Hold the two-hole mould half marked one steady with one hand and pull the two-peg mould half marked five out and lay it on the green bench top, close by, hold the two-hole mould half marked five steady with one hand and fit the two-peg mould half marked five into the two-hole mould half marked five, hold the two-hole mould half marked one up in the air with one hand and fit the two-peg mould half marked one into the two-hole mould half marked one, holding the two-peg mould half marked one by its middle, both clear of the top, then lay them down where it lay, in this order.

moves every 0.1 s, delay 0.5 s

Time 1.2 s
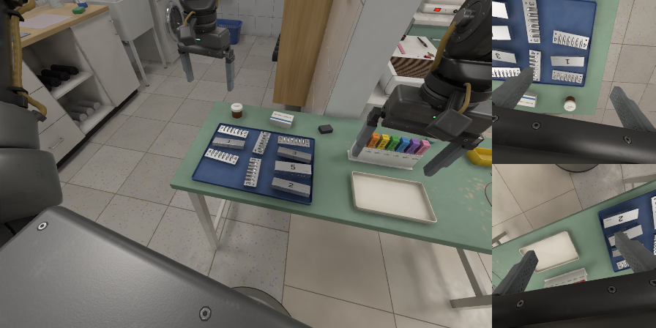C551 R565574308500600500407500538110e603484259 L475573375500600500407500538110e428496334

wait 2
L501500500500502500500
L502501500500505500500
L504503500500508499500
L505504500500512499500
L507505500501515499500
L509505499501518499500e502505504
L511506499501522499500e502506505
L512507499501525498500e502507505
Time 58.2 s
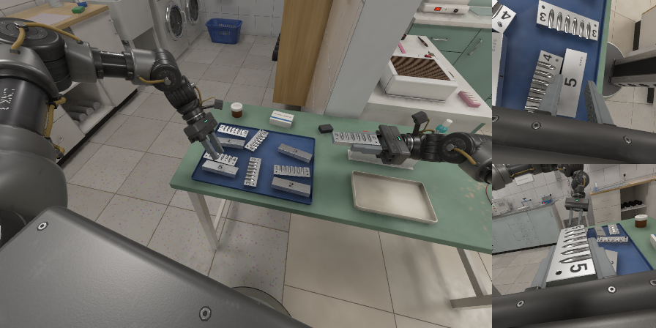C551 R572602351401500513513500599040e627577273 L477626358545581462471473408039e401543345

L506524492
L502520494
L500516495
L499512496
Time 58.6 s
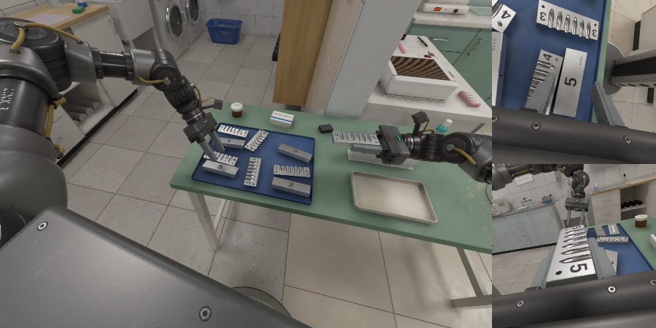C551 R572602351401500513513500599040e627577273 L477626358545581462471473408052e401543345

L499512496
L498512496499500501460
L498512496498500501460
L498512496497500502460
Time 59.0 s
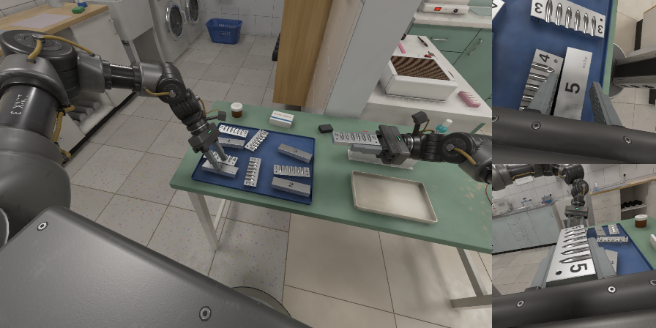C551 R572602351401500513513500599040e627577273 L479635356545581462471473408046e402548346

hold
L499510498497500502471
L498508497498500502500
L498507496
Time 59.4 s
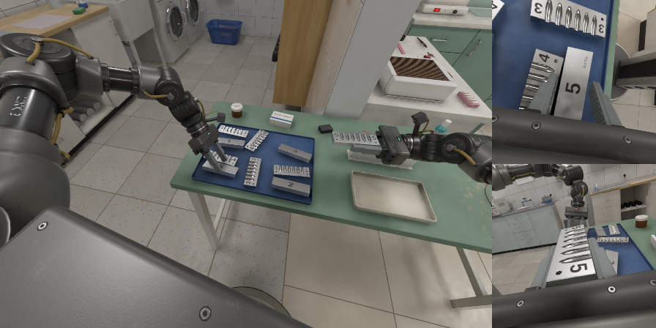C551 R572602352401500513513500599040e627577274 L479635356547581464471476407046e401549346

hold
L498506497
L498501497
L498495497
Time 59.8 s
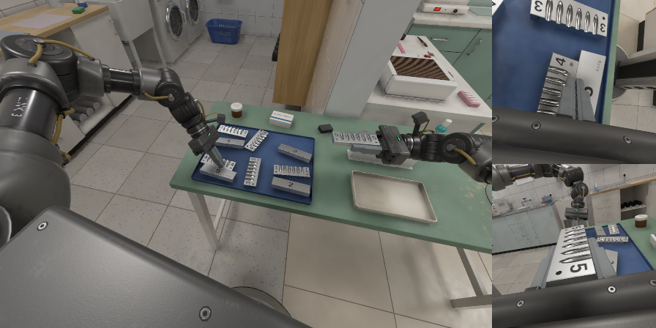C551 R572602351401500513513500599040e627577274 L479636356547580463470474408000e401549346

L499486498499500501500
L500478499
L500476499
L500478500
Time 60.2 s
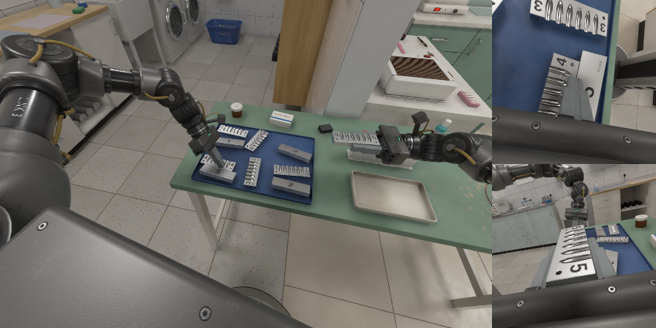C551 R572602352401500513513500599040e627577274 L479636356546581463471475408000e401549346

L500487500
L500495500
hold
hold
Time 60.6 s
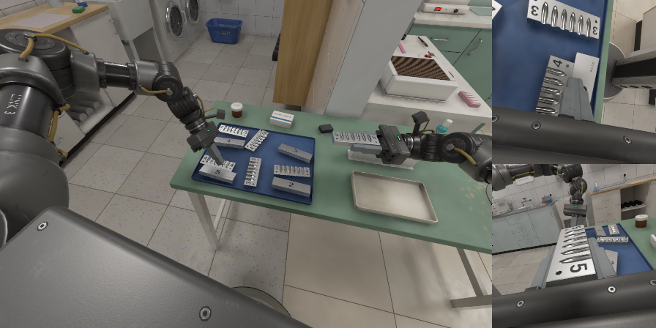C551 R572602351401500512512500599040e627577273 L479631355545581462471473408000e401547345

hold
L497500507500500500540
L495500514500500500540
L495500512500500500540
L498500505500500500540
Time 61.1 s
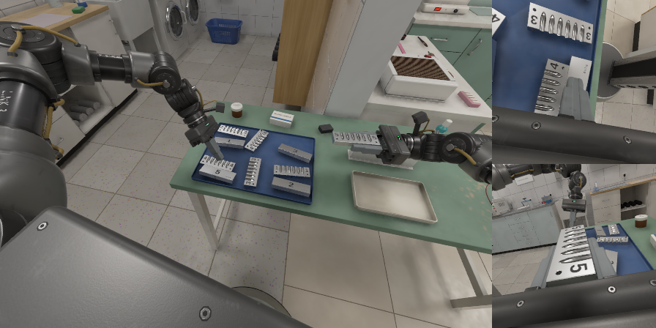C551 R573602351401500513513500599040e627577273 L479626355545581462471473408000e400544344

L500500500500500500539
hold
hold
L500500500
hold
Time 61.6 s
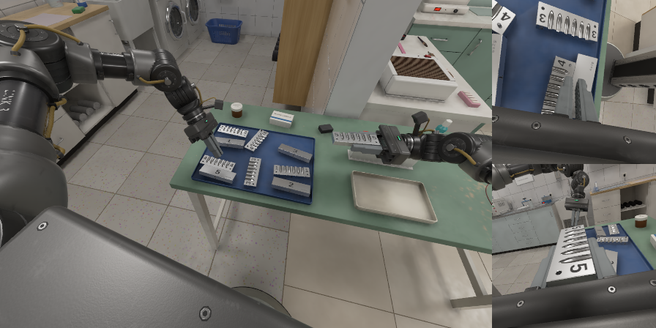C551 R573602351401500513513500599040e627577273 L477626358545581462471473408013e401544345

hold
hold
L499501500503501503460
L499503501506501506460e507490502
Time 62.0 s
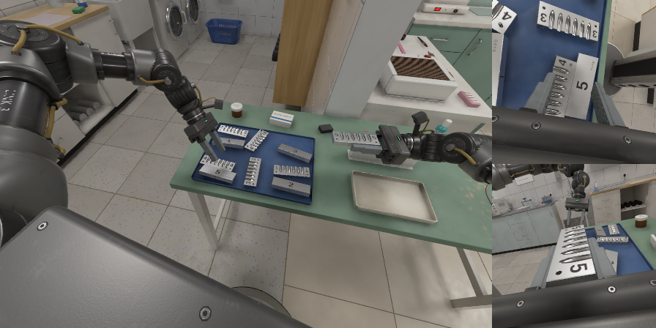C551 R572602351401500513513500599040e627577273 L477626359545581462471473408052e401544345

L499504502509502509460
L498505502510503511460
L497506502512503513500
L497507502513503514500
L496506502513503514500
L496505502513503514500
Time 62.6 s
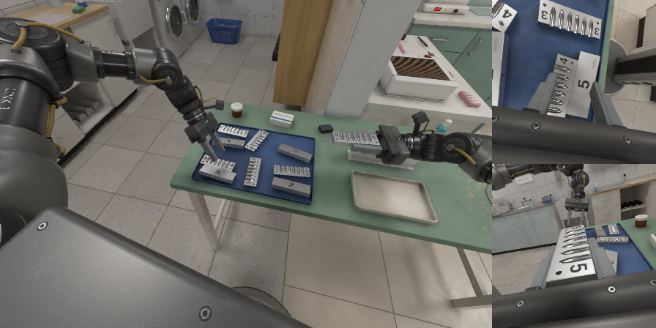C551 R573603351401500513513500599040e627577273 L477627359542584465471475407041e402542345

L497505503513504513500
L498506503512504512500
L498510502509502510500
L498513501507501508500
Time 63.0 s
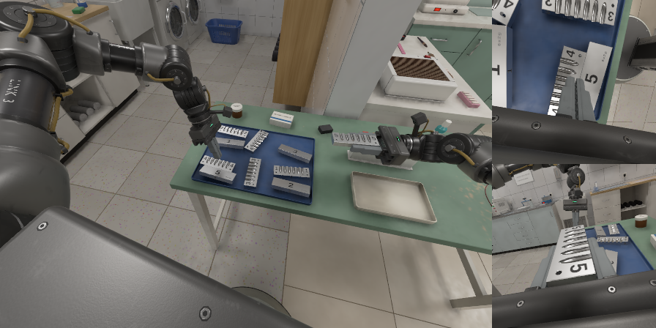C551 R572603351401500513513500599040e627577273 L476629360528593475471484406001e408537347

L498515501
L499514500
L499510499
hold
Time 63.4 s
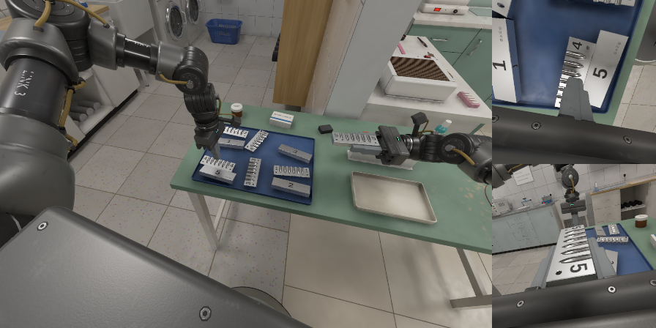C551 R572603351401500513513500599040e627577274 L475632361509599492468495405000e418534349

hold
hold
L500500500
L500502500
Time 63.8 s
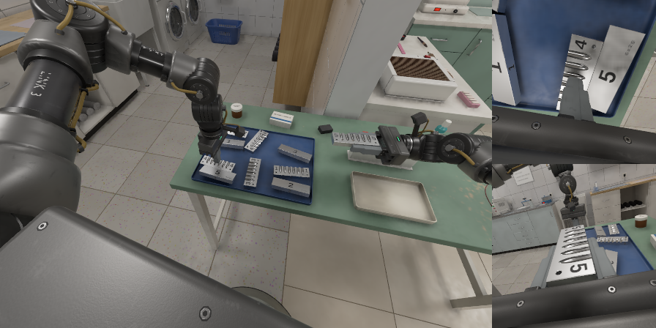C551 R572603351401500513513500599040e627577274 L474638361500600500467500406000e423536351

L500503500
L500504500
L501504501500501500500
L501504503
L502504506
L503504509
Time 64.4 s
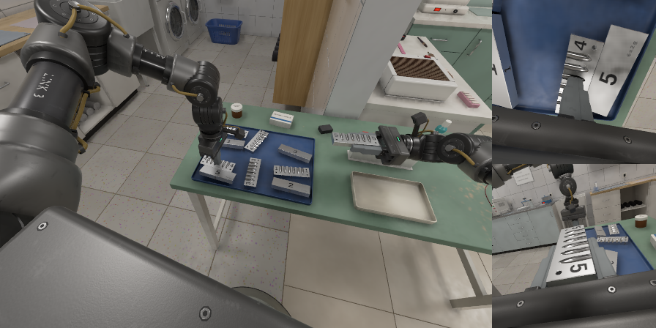C551 R572603351401500513513500599040e627577274 L474639361500600500467500406000e423537351

L503504510
L503504512
L503504511
L503504511
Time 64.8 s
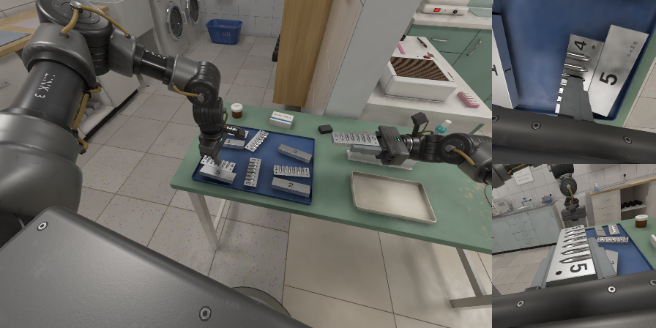C551 R573603352401500513513500599040e627577274 L474639362500600500467500406000e424537352

L503504510500501500500
L502504508
L501504505
hold
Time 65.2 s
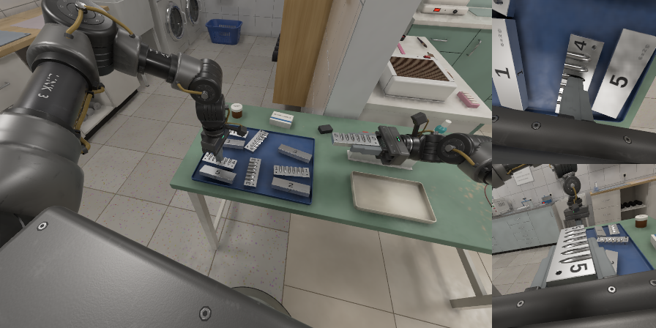C551 R572603352401500513513500599040e627577274 L476639366500600500467500406000e425537352

hold
hold
L500497501
L500490500500500499540
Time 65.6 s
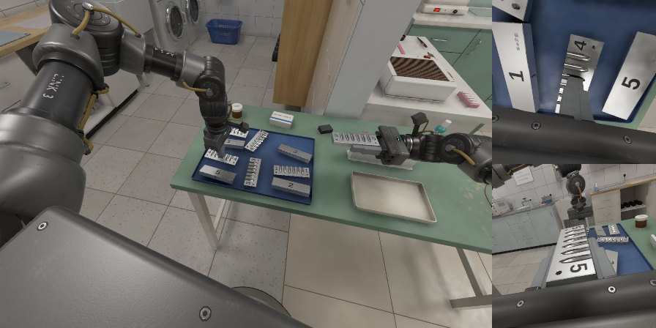C551 R572603352401500513513500599040e627577274 L477639369500600500466500406000e427537352

L500483497498499497540
L499480492495499494540
L499484487491498491540
L498491485488498489532
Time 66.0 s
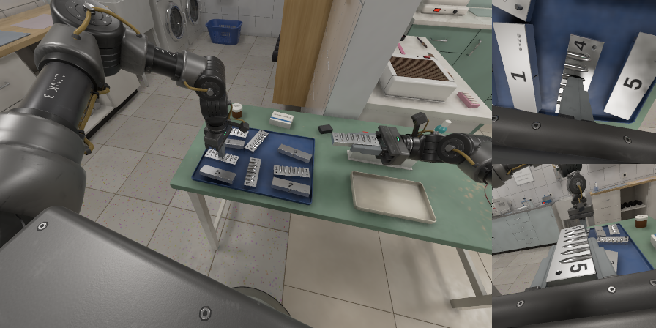C551 R572603352401500513513500599040e627577274 L477639370500600500466500406000e428537352

L498497484487497488500
L498497483487497487500
L498497482487497486500
L498496482487498486500
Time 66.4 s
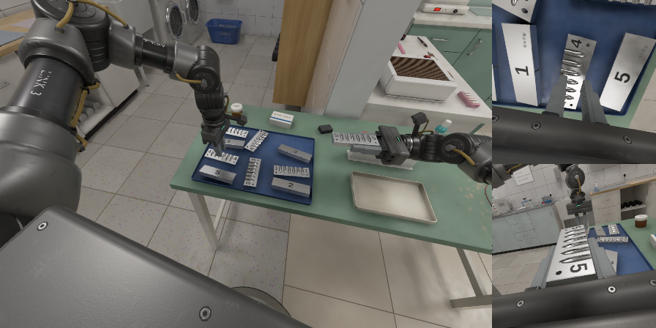C551 R572603352401500513513500599040e627577274 L477632368506600496467498406028e424535351

L498497484488498487500
L498497486489498489500
L499497488490498491500
L499498490492498493500
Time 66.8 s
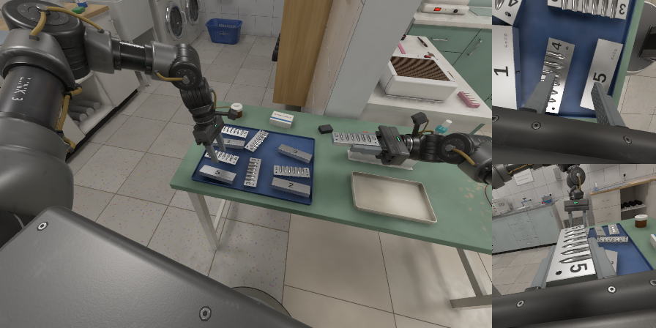C551 R572603351401500513513500599040e627577273 L476631361523595479469486406053e412538348

L500499494496499495500
hold
hold
hold
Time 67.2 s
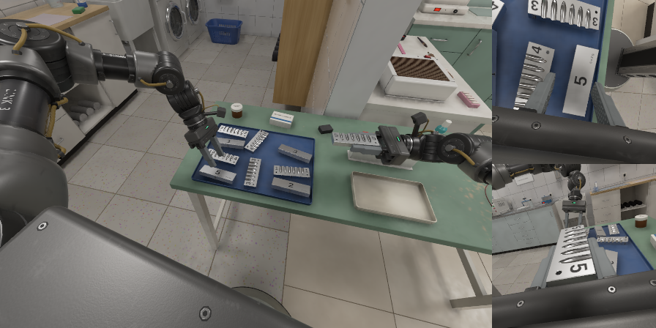C551 R573603351401500513513500599040e627577273 L476629355539585465469477408053e402543345

L502507496499500500500
L504514492
L504518491
L503517493
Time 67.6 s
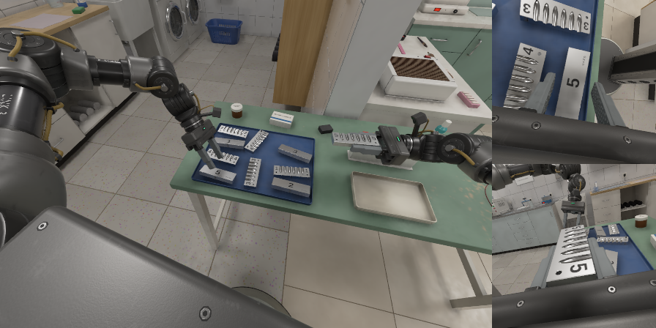C551 R573603351401500513513500599040e627577273 L476629353544581461468474409053e398546344

L501515494
L499511496
L499506498
L499503499
hold
